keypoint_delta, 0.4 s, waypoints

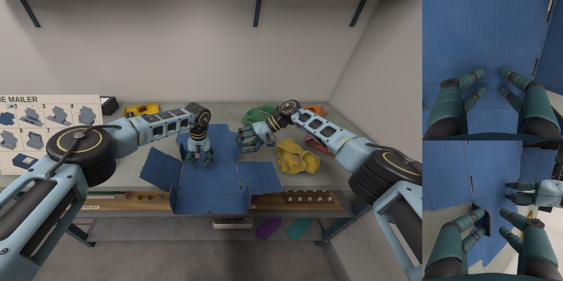R 118 435 479, -74 68 -2, -68 -74 -1, 24, tips 19 -21 131, 19 20 131, -19 19 131, -19 -21 131. L -45 491 442, 0 100 0, -100 0 -1, 24, tips 19 20 131, 19 -20 131, -19 -20 131, -19 21 131. Base. Camera 1329, 0 65 76, 100 0 0

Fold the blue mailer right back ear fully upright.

R442510499496496500503502500t500501500i500501500m500500500r500501499 L500506500495501500504501500t501500501i500498501m500499500r500499500 B500500500
